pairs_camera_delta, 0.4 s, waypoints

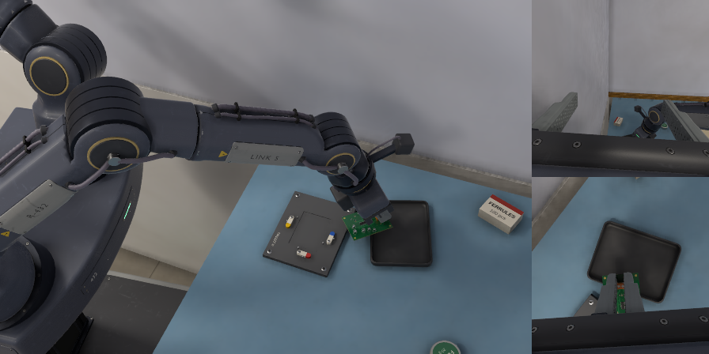R 189 56 1120, 44 46 77, 32 72 -61, 9. L -87 -335 965, 92 29 -26, -39 77 -51, 110. Camera 980, -10 -62 -78

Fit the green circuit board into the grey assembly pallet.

R: position x=-62 y=-7 z=+12 rotation rx=-2.0 ry=-17.4 rz=-19.3 grip=-9 | L: position x=+0 y=+0 z=+0 rotation rx=+0.0 ry=+0.0 rz=-0.1
